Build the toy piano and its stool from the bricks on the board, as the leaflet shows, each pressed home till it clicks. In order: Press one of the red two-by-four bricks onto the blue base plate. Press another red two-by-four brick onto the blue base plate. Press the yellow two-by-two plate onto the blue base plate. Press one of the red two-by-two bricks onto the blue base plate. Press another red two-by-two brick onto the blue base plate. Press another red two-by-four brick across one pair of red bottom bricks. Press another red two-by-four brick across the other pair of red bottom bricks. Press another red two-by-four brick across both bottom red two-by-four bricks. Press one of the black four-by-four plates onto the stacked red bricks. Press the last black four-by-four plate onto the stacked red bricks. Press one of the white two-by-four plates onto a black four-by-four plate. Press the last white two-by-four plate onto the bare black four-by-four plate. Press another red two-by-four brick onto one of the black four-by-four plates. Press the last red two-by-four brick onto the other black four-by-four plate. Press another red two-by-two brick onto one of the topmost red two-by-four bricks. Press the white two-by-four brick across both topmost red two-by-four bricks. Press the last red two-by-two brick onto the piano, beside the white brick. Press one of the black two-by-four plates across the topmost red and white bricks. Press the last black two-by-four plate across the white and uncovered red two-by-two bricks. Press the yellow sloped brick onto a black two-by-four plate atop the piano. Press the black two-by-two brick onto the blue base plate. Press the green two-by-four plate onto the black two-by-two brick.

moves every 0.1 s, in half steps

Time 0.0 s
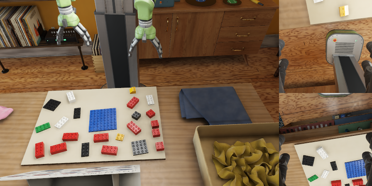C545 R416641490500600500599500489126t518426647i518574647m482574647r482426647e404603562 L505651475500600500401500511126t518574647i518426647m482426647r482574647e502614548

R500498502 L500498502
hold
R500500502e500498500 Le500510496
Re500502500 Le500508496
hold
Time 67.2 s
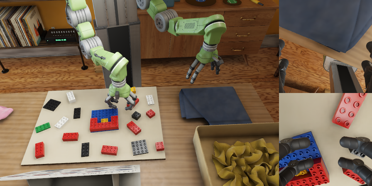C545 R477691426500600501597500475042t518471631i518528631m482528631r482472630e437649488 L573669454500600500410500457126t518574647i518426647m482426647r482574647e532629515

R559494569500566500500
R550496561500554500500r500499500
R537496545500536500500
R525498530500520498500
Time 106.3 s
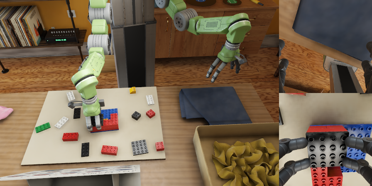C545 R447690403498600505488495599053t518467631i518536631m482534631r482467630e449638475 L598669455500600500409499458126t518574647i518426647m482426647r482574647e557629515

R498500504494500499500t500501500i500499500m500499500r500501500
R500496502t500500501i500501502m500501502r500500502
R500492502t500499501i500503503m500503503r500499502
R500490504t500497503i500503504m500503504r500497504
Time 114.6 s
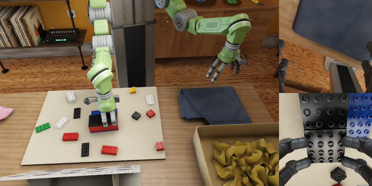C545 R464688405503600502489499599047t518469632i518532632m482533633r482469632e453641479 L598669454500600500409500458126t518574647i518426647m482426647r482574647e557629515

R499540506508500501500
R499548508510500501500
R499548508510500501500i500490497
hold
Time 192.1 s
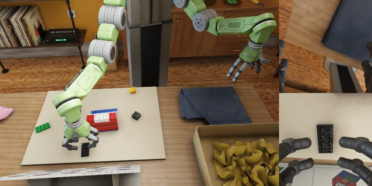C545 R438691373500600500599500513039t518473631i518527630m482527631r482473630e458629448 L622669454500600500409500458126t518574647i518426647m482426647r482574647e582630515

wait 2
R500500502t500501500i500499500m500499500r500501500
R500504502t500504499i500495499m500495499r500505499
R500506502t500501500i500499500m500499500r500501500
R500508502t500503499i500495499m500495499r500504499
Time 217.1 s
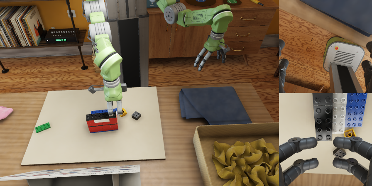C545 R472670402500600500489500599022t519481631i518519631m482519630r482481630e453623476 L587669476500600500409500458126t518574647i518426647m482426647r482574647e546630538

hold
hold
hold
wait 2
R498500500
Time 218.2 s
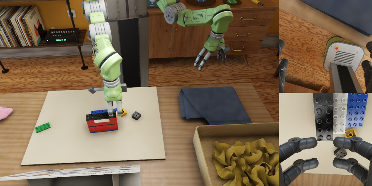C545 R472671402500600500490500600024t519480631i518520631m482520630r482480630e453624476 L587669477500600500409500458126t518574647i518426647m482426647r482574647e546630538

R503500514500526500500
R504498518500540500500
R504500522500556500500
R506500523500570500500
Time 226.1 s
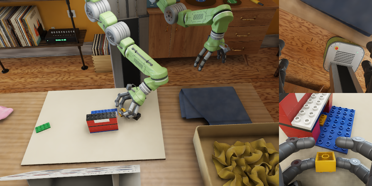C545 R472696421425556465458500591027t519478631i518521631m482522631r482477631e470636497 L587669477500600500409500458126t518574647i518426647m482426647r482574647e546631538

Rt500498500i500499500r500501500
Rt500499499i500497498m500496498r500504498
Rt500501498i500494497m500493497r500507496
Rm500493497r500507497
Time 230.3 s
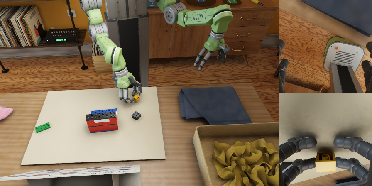C545 R489700445532592477557500582024t519480631i518520631m482521631r482479631e440652530 L587669477500600500409500458126t518574647i518426647m482426647r482574647e546631537

R493502507505500508500
R493502509507500511500
R493502507509500513500m500488495
R491504507512500515500r500513495
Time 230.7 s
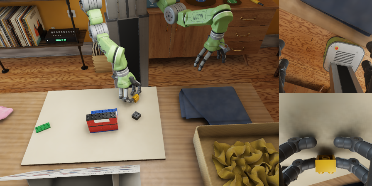C545 R487700446525595482557500582024t519480631i518520631m482521630r482479631e441652528 L587669477500600500409500458126t518574647i518426647m482426647r482574647e546631537

R491506507512500517500
R492504505514500519500m500487495r500513495
R494506505514500521500
R494504505514500523500
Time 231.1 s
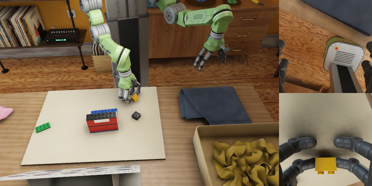C545 R485701448512599491557500582024t519480631i518520631m482521630r482479630e444650522 L587669477500600500409500458126t518574647i518426647m482426647r482574647e546631537

R494504505516500523500
R496504502516500521500
R498502502509500513500r500514494
hold
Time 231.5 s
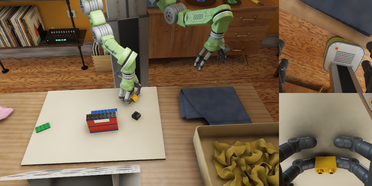C545 R484702448500600500557500582024t519480631i518520631m482521630r482479631e448647516 L587669476500600500409500458126t518574647i518426647m482426647r482574647e546631537

Rm500486495
hold
hold
hold
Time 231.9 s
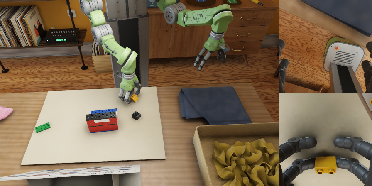C545 R484702448500600500557500582024t519480631i518520631m482521631r482479630e448647516 L587669477500600500409500458126t518574647i518426647m482426647r482574647e546631538

Rr500515494
Rt500496500i500504500m500490495r500511495
Rt500493500i500507500m500494496r500507496
Rm500495496r500505496
Rm500496497r500504496
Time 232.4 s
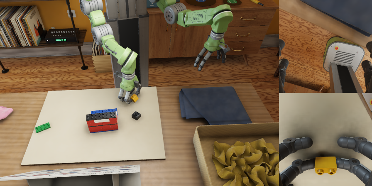C545 R484702448500600500557500582036t519474631i518526631m482521629r482478629e448647516 L587669477500600500409500458126t518574647i518426647m482426647r482574647e546631538

Ri500502500m500497498r500503497
Rm500498498r500503498
Rm500499499r500502499
Rm500500499r500501500
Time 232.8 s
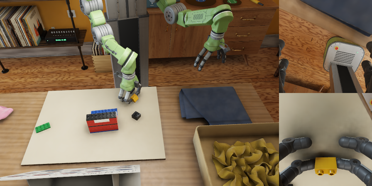C545 R484702448500600500557500582038t519473631i518527631m482522628r482478628e448647516 L587669477500600500409500458126t518574647i518426647m482426647r482574647e546631538

Rm500501500r500500499
Rm500501501r500499501
Rm500502501r500499501
Rr500498502
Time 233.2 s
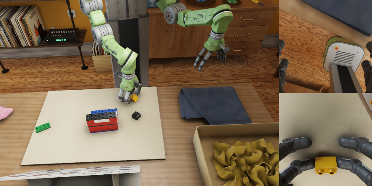C545 R484702448500600500557500582038t519473631i518527631m482524629r482477629e448647516 L587669477500600500409500458126t518574647i518426647m482426647r482574647e546631538

Rm500503501r500497501
Rr500497501
R498496502m500502501
R498490502
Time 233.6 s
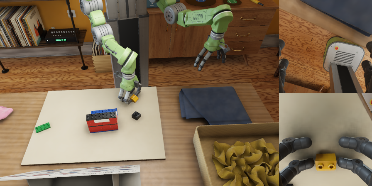C545 R484701448500600500557500582038t519473631i518527631m482527630r482474630e448647516 L587669477500600500409500458126t518574647i518426647m482426647r482574647e546631538

R498484502
R498474500
R498462500
R500450502
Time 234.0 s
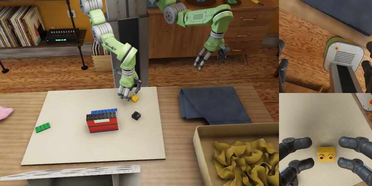C545 R484695448500600500557500582038t519473631i518527631m482527630r482474630e448646515 L587669477500600500409500458126t518574647i518426647m482426647r482574647e546631538

R498450502
R498468500
hold
R500500502
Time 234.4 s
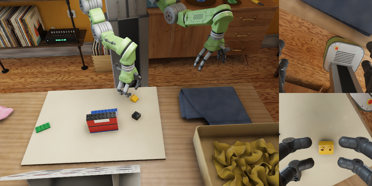C545 R484689448500600500557500582038t519473631i518527631m482527630r482474630e448643515 L587669477500600500409500458126t518574647i518426647m482426647r482574647e546631538

hold
R500500500t500498500i500502500m500502501r500498501
R506498497
R515498490m500502500r500498500
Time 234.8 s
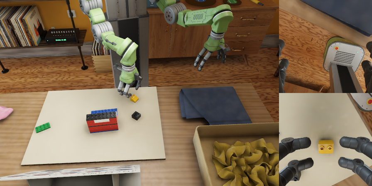C545 R485689448500600500557500582041t519472631i518528631m482528631r482472631e449643514 L587669477500600500409500458126t518574647i518426647m482426647r482574647e546631538

R528500481
R536500476
R530500481
R517500488
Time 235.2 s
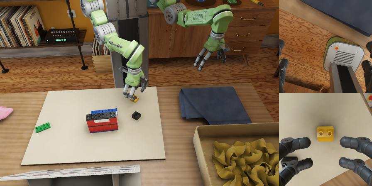C545 R491690443500600500557500582042t519471631i518529631m482529631r482471631e453642508 L587669476500600500409500458126t518574647i518426647m482426647r482574647e546631538

R506498497
hold
hold
hold
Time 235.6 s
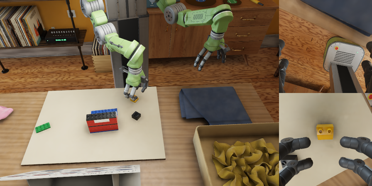C545 R492690443500600500557500582042t519471631i518529631m482529631r482471631e453642508 L587669477500600500409500458126t518574647i518426647m482426647r482574647e546631538

R498518500
R498532500
R498534502
R500528502
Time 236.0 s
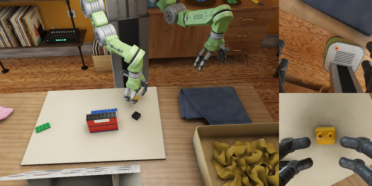C545 R492696443500600500557500582042t519471631i518529631m482529631r482471631e453644508 L587669476500600500409500458126t518574647i518426647m482426647r482574647e546631538

R500520502
R498514502
hold
hold
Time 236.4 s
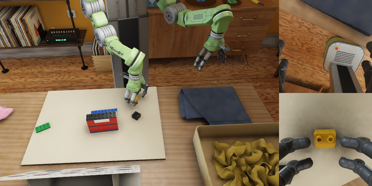C545 R492698443500600500557500582042t519471631i518529631m482529631r482471631e453645509 L587669477500600500409500458126t518574647i518426647m482426647r482574647e546631538

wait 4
R498498502
hold
hold
Rt500504500i500497500m500497500r500503500
Rt500506500i500495500m500495500r500505500
Ri500495500m500495500r500505500
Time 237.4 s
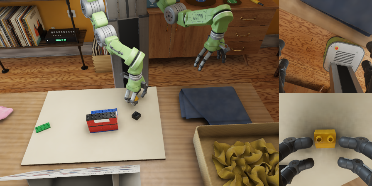C545 R492698443500600500557500582036t519475631i518527631m482527631r482474631e453645509 L587669477500600500409500458126t518574647i518426647m482426647r482574647e546631538

Ri500495500m500495500r500505500
Rt500501500i500495500m500495500r500505500
Rt500501500i500495500m500495500r500504500
Rt500502500r500503500
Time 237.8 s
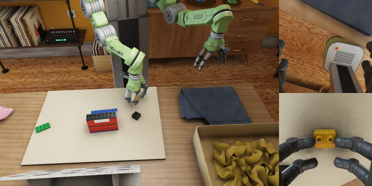C545 R492698443500600500557500582027t519478631i518521631m482520631r482480631e453645509 L587669477500600500409500458126t518574647i518426647m482426647r482574647e546631538

Rt500503500i500499500
Rt500502498i500494497m500495498r500505498
hold
Rt500503498i500492497m500495498r500506498
Rt500505499m500496499
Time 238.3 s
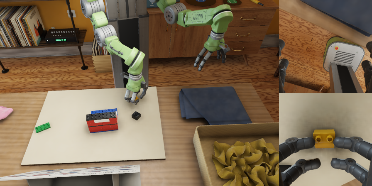C545 R492698443500600500557500582026t519478630i518519630m482515629r482485629e453645509 L587669477500600500409500458126t518574647i518426647m482426647r482574647e546631538

Rt500506498i500491497m500496499r500504499
R498496502r500503499
R498490502t500504498i500493497m500499500r500501500
R498480498500502500500i500494498m500502501r500498501
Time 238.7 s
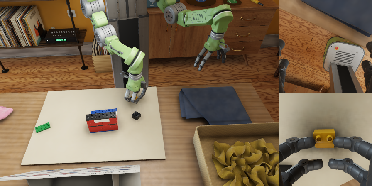C545 R492697443500600500557500582025t519478631i518519631m482512628r482489628e453645509 L587669477500600500409500458126t518574647i518426647m482426647r482574647e546631538

R493472495500508500500t500503498i500495498m500503501r500497501
R486464481500524500500t500502499i500496499m500504502r500496502
R477460468500542500500
R470460459500558500500i500497499
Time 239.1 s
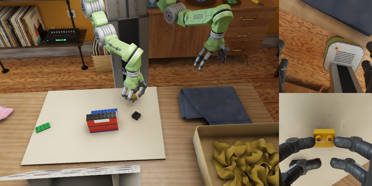C545 R490692440500600500567500574025t519478631i518519631m482515629r482485629e453643506 L587669477500600500409500458126t518574647i518426647m482426647r482574647e546631538

R467462455500570500500t500501499m500502500r500498500
R467464455500576500500e502478464 Le500502498
R468464459500576502500r500499500
R470464461500574502500t500501500i500498499
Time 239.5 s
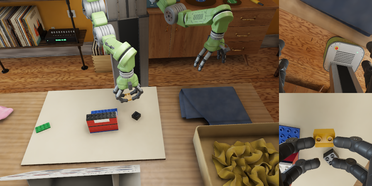C545 R483683429500600500597500524026t519478631i518519631m482517630r482483630e453638498 L587669476500600500409500458126t518574647i518426647m482426647r482574647e546631538

R472466463500574500500
R472466463498576500500
R472468465498576500500
R474466464500574500500
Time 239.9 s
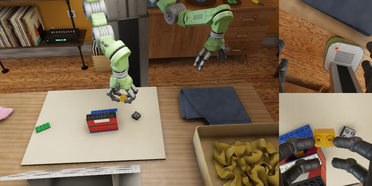C545 R477676421500600500595500469026t519478631i518519631m482517630r482483630e453636491 L587669477500600500409500458126t518574647i518426647m482426647r482574647e546631538

R472466463500576500500
R472466461500576500500
R470468461500574500500
R470480459498574500500
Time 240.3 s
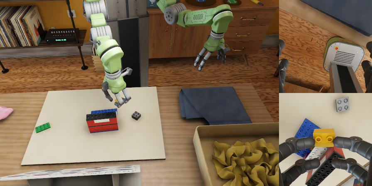C545 R471669412500600501564501423026t519478631i518519631m482517630r482483630e452632482 L587669477500600500409500458126t518574647i518426647m482426647r482574647e546631538

R468494459498574500500
R470504461498564500500
R475510466498550500500
R480510476498534500500
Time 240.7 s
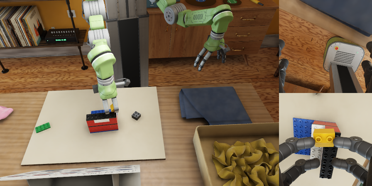C545 R465670403500600500522500402026t519478631i518519631m482517630r482483630e451632475 L587669476500600500409500458126t518574647i518426647m482426647r482574647e546631538

R486506485498522500500
R493500493
hold
R498498502500500500500
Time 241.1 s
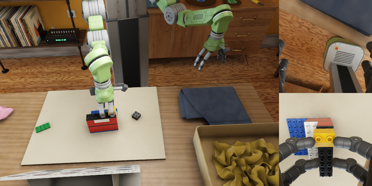C545 R463671401500600500512500401026t519478631i518519631m482517630r482483630e450632473 L587669477500600500409500458126t518574647i518426647m482426647r482574647e546631538

hold
hold
R500502502498500502500
R502506500497498506500
R502508502
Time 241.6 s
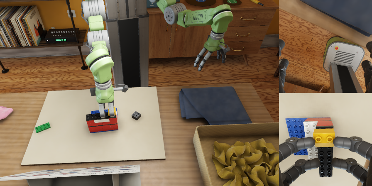C545 R463672401498600499512500401026t519478631i518519631m482517630r482483630e451632474 L587669476500600500409500458126t518574647i518426647m482426647r482574647e546631538

R502506502
R500506502
R498508502
R496512502
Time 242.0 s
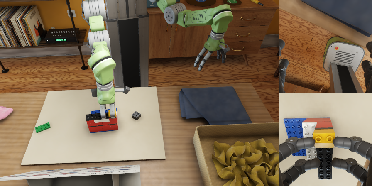C545 R464673401497600499513499401026t519478631i518519631m482517630r482483630e451633474 L587669477500600500409500458126t518574647i518426647m482426647r482574647e546631538

R498520504
R496526504502500498500
R494528505502500498500t500502500i500497500m500499500r500501500
R497526506502500502500t500504500i500495499m500497499r500503499
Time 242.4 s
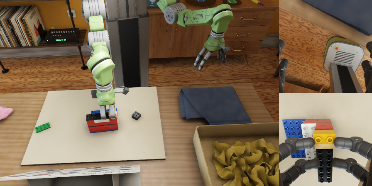C545 R464675401499600498513498401027t519478629i518520629m482517630r482483630e450634474 L587669477500600500409500458126t518574647i518426647m482426647r482574647e546631538

R499522506501500508500t500505500i500492499m500496498r500504498
hold
Rm500498499
R499522506502500504500r500501500
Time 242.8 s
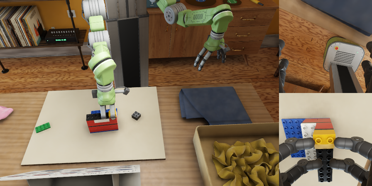C545 R464675401496600498512498401027t519478629i518520629m482513628r482487628e451634474 L587669477500600500409500458126t518574647i518426647m482426647r482574647e547631537

hold
R499520506
R498512504502500500500
R498506502502500498500i500493500m500500501
R498514504502500496500t500504500i500494500m500501501r500499501
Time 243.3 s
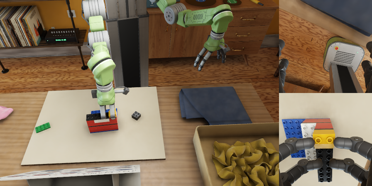C545 R464675400498600498513498401026t519477630i518519630m482513628r482487628e451633474 L587669477500600500409500458126t518574647i518426647m482426647r482574647e547631537

R497524506502500496500t500504500i500495499m500502501r500498501
R497528508t500503500i500496500m500503501r500497501
R497530506t500503501
Ri500496501r500498501
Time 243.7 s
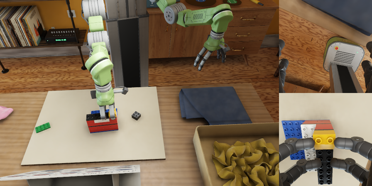C545 R464675401501600498513497401027t519478629i518520628m482515629r482485629e450634474 L587669477500600500409500458126t518574647i518426647m482426647r482574647e546631537

Ri500495501m500499500r500500501
Rt500503500i500493499r500501500
Ri500494499r500500501
Ri500495499m500501500r500499501
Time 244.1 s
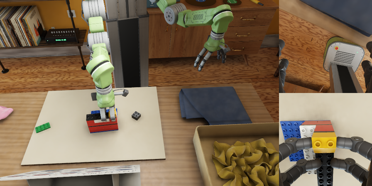C545 R464678401500600499512499401027t519477630i518520630m482515629r482485629e450635475 L587669477500600500409500458126t518574647i518426647m482426647r482574647e546631538

Rt500502499i500497499
R498502502t500501500i500499500m500501500r500499500
R500500502500500498500t500499500i500501500
R500500502500500498500t500498500m500501500r500498500
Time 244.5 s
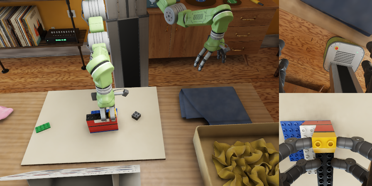C545 R464678401501600499512498401029t519477630i518521630m482516629r482485629e450635475 L587669477500600500409500458126t518574647i518426647m482426647r482574647e546631538

R498500502t500497500i500502500m500502500r500497500
R498498502t500497500i500502500m500503500r500496500
R498496502t500494500i500507500m500511501r500488501
R500490502t500496501i500506500m500511501r500488501
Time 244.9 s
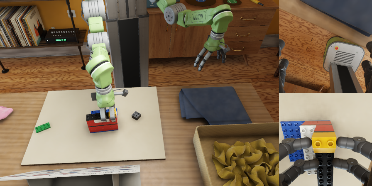C545 R464678401501600499512499401036t519472630i518524631m482520630r482480629e450635475 L587669476500600500409500458126t518574647i518426647m482426647r482574647e546631538

R500482502t500498500r500491501
R500472504t500501500
R511464511500492500500
R535462525500478500500
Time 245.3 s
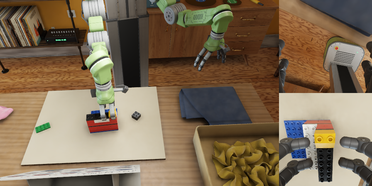C545 R465672401501600498514498401042t519471631i518529631m482528630r482471630e450633475 L587669476500600500409500458126t518574647i518426647m482426647r482574647e546631538

R558474538502462502500
R575504549502444502500
R582536554502432500500e530514537
R578564553502432500500
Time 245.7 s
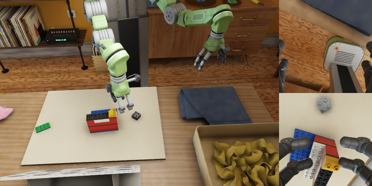C545 R480673411500600500550499414042t519471631i518529631m482528630r482471630e456634481 L587669477500600500409500458126t518574647i518426647m482426647r482574647e546631538

R569574547500440500500
R558570538500456500500
R543552530500470500500
R528532521500482498500
